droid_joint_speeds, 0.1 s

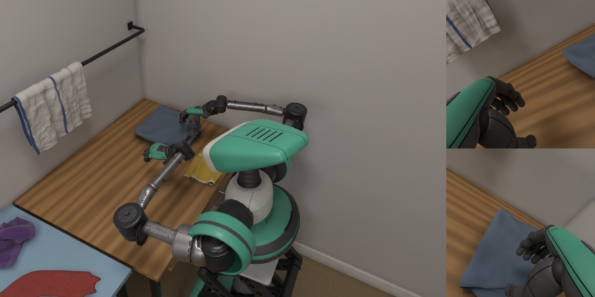R joints 94 101 -85 121 75 -40 32, 494 -392 973, 23 15 -96, 97 -5 23, 46, tips 15 16 124, 21 77 125, 4 77 126, -12 78 122, -28 80 109. L joints 88 8 -82 105 28 -94 94, 492 -135 972, 26 -16 -95, -96 -4 -26, 46, tips 15 -16 124, 20 -77 125, 4 -78 125, -13 -78 122, -27 -80 109. Torso joints 218. Base. Camera -87 674 1952, 25 -69 -67, -91 -41 9

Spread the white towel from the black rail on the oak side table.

[0.09, -0.21, 0.04, 0.09, -0.32, 0.00, 1.03, 0.51, 0.000, 0.000, 0.000, 0.000, 0.000, 0.000, 0.000, 0.000, 0.000, 0.000, 0.000, 0.000, 0.000, 0.000, 0.000, -0.29, 0.69, 0.34, 0.53, -0.27, 0.20, 0.22, 0.52, 0.000, 0.000, 0.000, 0.000, 0.000, 0.000, 0.000, 0.000, 0.000, 0.000, 0.000, 0.000, 0.000, 0.000, 0.000, -0.010, 0.000, 0.000, 0.00]
